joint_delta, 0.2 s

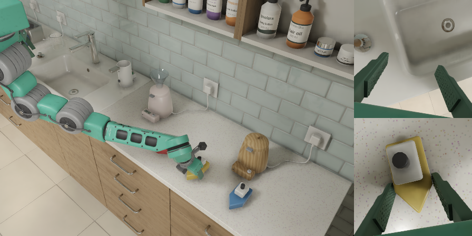R joints 65 17 51 20 50 -95 141, 341 -770 864, 40 0 -92, -1 -100 0, 66. L joints 40 -36 71 80 148 136 -116, 364 440 959, 28 -17 -95, -53 -85 0, 86. Torso joints 410. Base. Camera -302 -1232 1830, 58 49 -65, 65 -76 0

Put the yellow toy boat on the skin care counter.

R500499501501500501499516 B500500500
